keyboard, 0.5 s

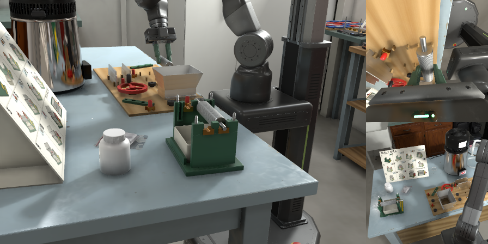R -62 355 1545, 18 88 -44, 93 0 37, 32. Base. Camera 1256, 1 36 93, 100 -3 0

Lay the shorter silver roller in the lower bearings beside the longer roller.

> d13 r57 s86 i2 e1 l6 x32
